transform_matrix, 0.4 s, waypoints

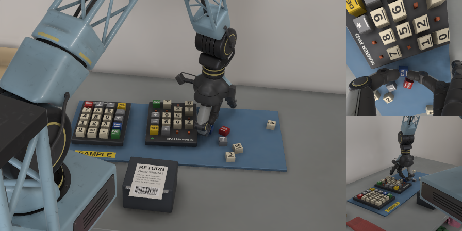R 722 -105 28, 1 0 -100, 100 2 1, 16, tips 0 -23 158, 30 118 162, 0 16 159, -30 121 160. Camera -520 -524 998, 75 32 -58, 41 -91 3
matrix: -0.015 1.000 0.012 0.722 1.000 0.015 0.005 -0.105 0.004 0.013 -1.000 0.028; gripper: 0.016; thumb: 0.000 -0.023 0.158; index: 0.030 0.118 0.162; middle: 0.000 0.016 0.159; ring: -0.030 0.121 0.160

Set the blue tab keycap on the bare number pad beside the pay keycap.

matrix: -0.184 0.983 0.011 0.722 0.983 0.184 0.000 -0.034 -0.002 0.011 -1.000 0.071; gripper: 0.001; thumb: 0.000 -0.016 0.155; index: 0.030 0.109 0.169; middle: 0.000 0.009 0.157; ring: -0.030 0.110 0.168
